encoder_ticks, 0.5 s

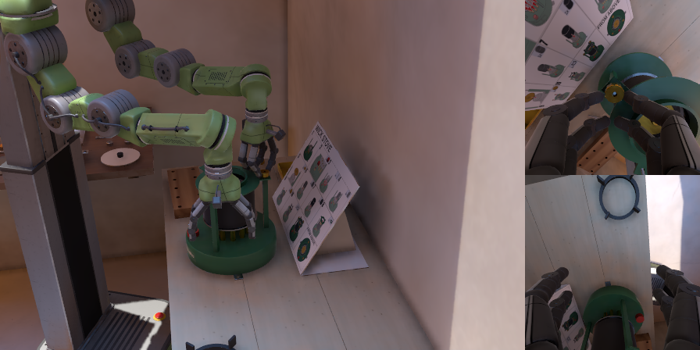R joints 19 28 59 15 135 126 -79, 608 -377 250, 0 0 -100, -96 -27 0, 119, tips 19 -67 146, 18 68 147, -18 67 147, -18 -68 147. L joints -26 37 43 21 136 126 -134, 607 -53 243, 0 0 -100, -43 -90 0, 25, tips 20 21 146, 18 -20 146, -18 -10 142, -18 10 142. Torso joints 813. Base. Camera 1011 -1475 1034, -23 84 -48, 97 25 -2
2261,2365,2721,2213,3587,3485,1146,119,19,-67,146,18,68,147,-18,67,147,-18,-68,147,1758,2474,2534,2287,3591,3479,520,25,20,21,146,18,-20,146,-18,-10,142,-18,10,142,813,0,0,2048

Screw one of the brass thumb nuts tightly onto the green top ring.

2261,2363,2724,2214,3586,3486,1145,119,19,-67,146,18,68,147,-18,67,147,-18,-67,147,1742,2529,2400,2394,3564,3525,1189,34,18,26,147,18,-25,146,-18,-23,146,-18,22,146,813,1,0,2048
